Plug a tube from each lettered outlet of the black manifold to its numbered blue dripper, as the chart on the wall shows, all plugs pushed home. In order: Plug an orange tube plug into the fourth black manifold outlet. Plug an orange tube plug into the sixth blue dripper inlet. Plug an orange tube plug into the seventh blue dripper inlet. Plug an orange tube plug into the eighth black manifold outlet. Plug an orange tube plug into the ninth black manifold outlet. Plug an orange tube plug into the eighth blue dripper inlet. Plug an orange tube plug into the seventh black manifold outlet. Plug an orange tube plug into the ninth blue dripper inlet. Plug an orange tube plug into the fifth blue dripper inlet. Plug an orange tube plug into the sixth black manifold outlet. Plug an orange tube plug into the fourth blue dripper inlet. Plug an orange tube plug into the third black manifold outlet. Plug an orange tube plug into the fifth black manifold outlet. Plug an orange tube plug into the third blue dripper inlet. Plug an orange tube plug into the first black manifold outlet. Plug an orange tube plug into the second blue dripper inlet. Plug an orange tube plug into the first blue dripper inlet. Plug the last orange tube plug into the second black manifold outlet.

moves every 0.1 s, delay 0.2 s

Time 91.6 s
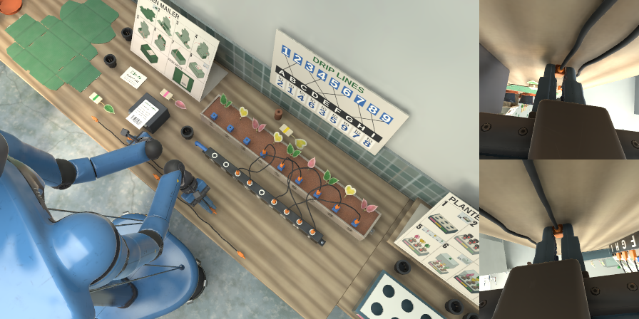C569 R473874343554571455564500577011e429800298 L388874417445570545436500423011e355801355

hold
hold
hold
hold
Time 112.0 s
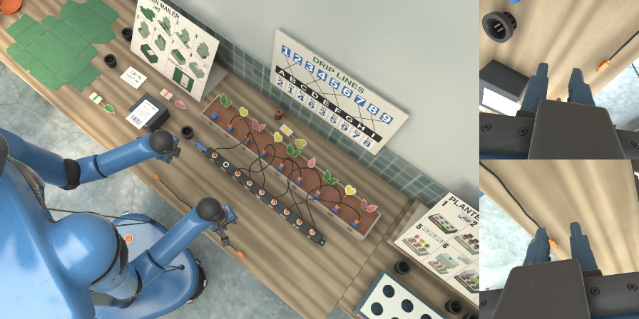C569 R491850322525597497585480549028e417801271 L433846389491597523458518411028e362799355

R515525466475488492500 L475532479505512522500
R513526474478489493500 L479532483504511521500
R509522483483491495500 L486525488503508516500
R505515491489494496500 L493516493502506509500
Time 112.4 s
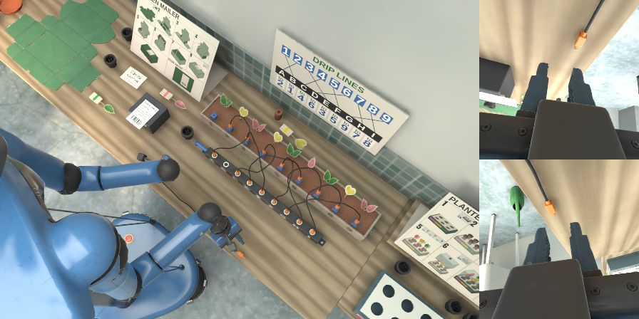C569 R499861304540585466571495570028e417801271 L419861379461584537437504423028e363799350

R502507496494497498500 L497508497501503504500
R500502499
hold
hold
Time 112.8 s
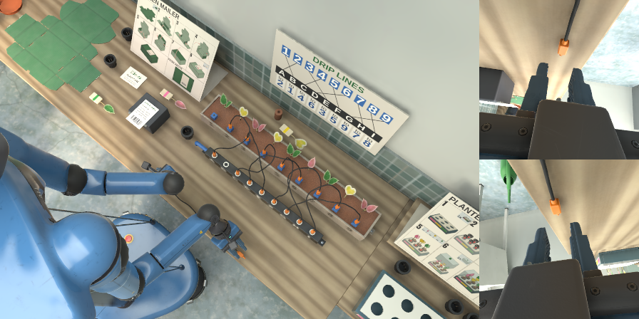C569 R500865302544580459567501574028e418801272 L417865377455580541433500426028e366799350

R500507500498500497490 L499507500502500503490
R500514499495500494500 L499514500505499506500
R501516499494500493500 L500517500506499507500
R501516500495501494500 L500515500505499506500
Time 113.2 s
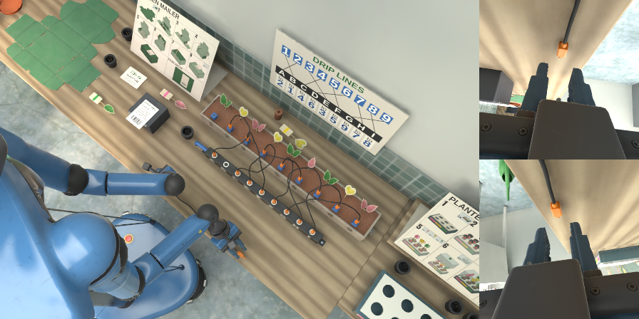C569 R500867302547577457567500574027e418801272 L417868377453577543433500426028e367798350

R500512500497501496500 L500511500503499503500
R499507500 L500507500501500501500
R499503500
R499501500 L499501500
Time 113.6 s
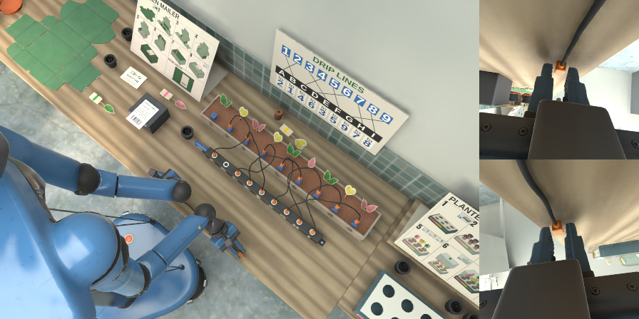C569 R500874302552571452568500573018e421801274 L417874377447570547434500425018e377795349

hold
hold
R500500500500500500482 L500500500500500500482
hold
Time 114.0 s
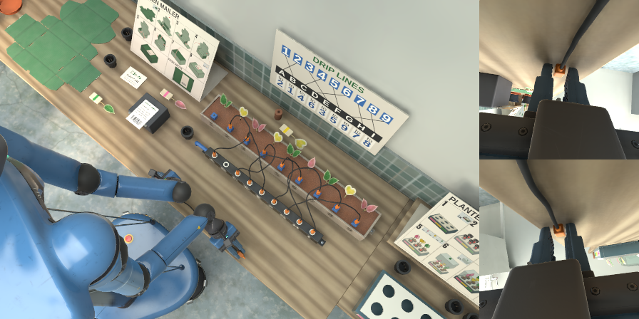C569 R500874302552571452568500573018e421801274 L417874377447571547434500425018e377795349

hold
hold
hold
hold
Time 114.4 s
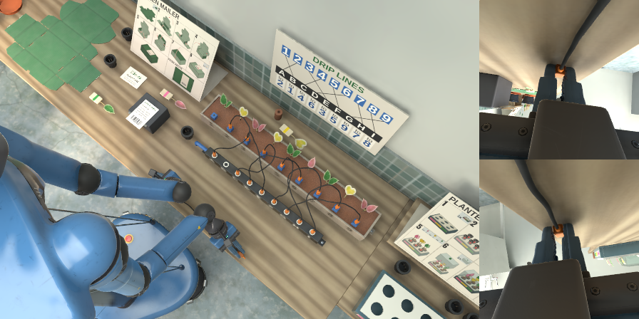C569 R500874302552571452568500573011e421801274 L417874377447571547434500425011e377795349

hold
hold
R500495500501500501500 L501496500500500499500
R500489501502501501500 L502490502499499498500
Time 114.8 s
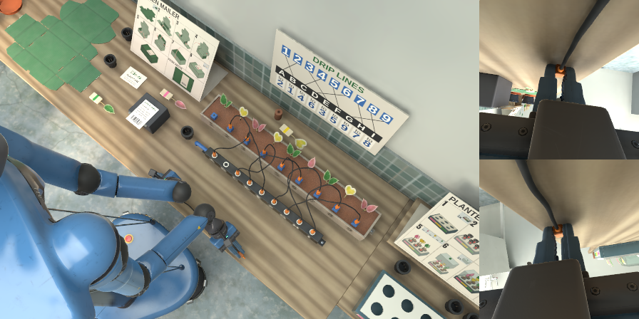C569 R500874302552571452568500573011e421801274 L417874377447571547434500425011e377795349

R500479503506503503500 L504481508497497494500
R500469506511506505500 L508473515495495490500
R500462510517509507500 L511467522494493485500
R500458514520511508500 L515464527492492481500
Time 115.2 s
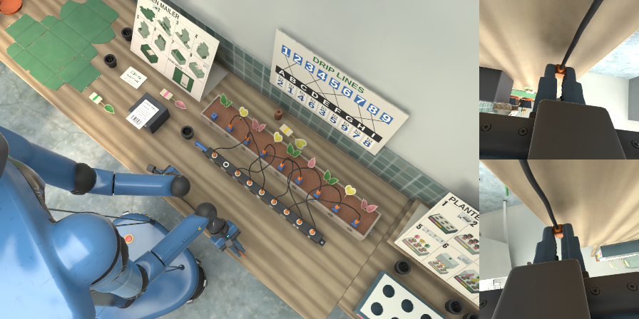C569 R500867303548576456570497571011e420801273 L418868379451576543436502423011e373797350

R500458517521512509500 L518464530491492480500
R499460520522512509500 L520464533491491480500
R498462524523512508500 L523464535491491479500
R498464528523513507500 L525465535491491478500
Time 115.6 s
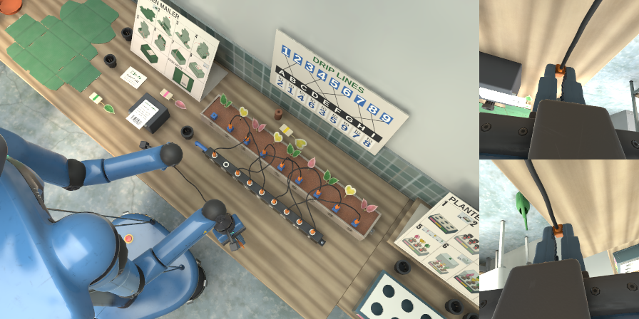C569 R500849309532592475582486556011e418801273 L425853391470592527447508415011e366799354

R497469533523513507500 L527468536491492478500
R495474539524513506500 L530470538491492478500
R493481546524513505500 L532474538491491478500
R492488551523513505500 L534479538491491477500
